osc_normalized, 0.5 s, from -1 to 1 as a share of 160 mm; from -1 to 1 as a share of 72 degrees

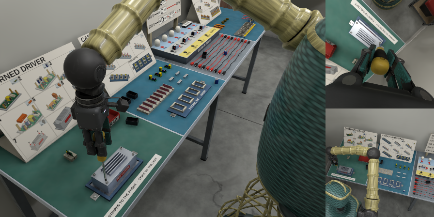R 566 312 221, 0 0 -100, -38 93 0, 31. Base. Camera 197 647 726, 37 -69 -62, -87 -49 3

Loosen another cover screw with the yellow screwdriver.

[-0.013, 0.005, -0.004, -0.006, 0.007, -0.822, 0.55, 0.000, 0.000, 0.000]
